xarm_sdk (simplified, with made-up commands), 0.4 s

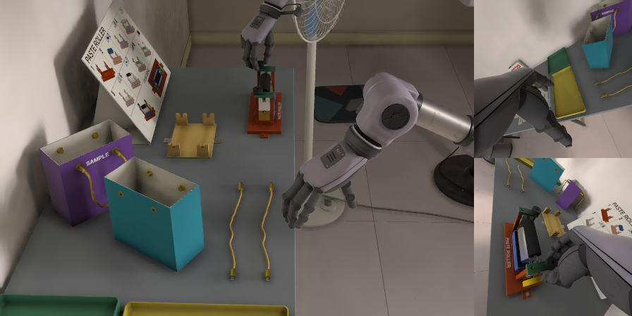R 314 -555 128, 0 -1 -100, 82 57 -1, 31, tips 15 24 124, 23 70 125, 5 70 125, -11 40 65, -27 38 60. L 400 320 287, 0 0 -100, -100 0 0, 96, tips 15 12 123, 26 -105 124, 5 -106 125, -16 -106 122, -40 -102 103. Base. Camera 697 1204 1041, -14 -81 -57, -98 19 -3
right.set_servo_cartesian([314.2, -554.5, 128.2, -179.6, 0.5, 124.8])
right.set_gripper_position(271)
right.move_thumb(15.3, 24.0, 124.3)
right.move_index(22.5, 69.6, 125.3)
right.move_middle(5.0, 69.6, 125.0)
right.move_ring(-11.3, 39.6, 65.5)
right.move_little(-27.1, 37.7, 59.6)
left.set_servo_cartesian([400.2, 320.1, 286.8, 180.0, -0.1, -89.8])
left.set_gripper_position(850)
left.move_thumb(15.0, 12.0, 123.1)
left.move_index(25.9, -105.4, 124.4)
left.move_middle(5.0, -106.2, 125.3)
left.move_ring(-16.1, -106.3, 121.7)
left.move_little(-39.7, -102.0, 103.2)
base.move(0.0, 0.0, 0.0)

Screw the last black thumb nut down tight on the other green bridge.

right.set_servo_cartesian([314.2, -553.7, 128.3, -179.5, -0.1, 169.4])
right.set_gripper_position(268)
right.move_thumb(15.2, 23.9, 124.4)
right.move_index(22.4, 69.6, 125.3)
right.move_middle(5.0, 69.2, 124.4)
right.move_ring(-11.5, 39.6, 65.2)
right.move_little(-27.1, 37.7, 59.7)
left.set_servo_cartesian([400.0, 320.4, 286.8, 180.0, -0.1, -89.8])
base.move(0.0, 0.1, 0.0)
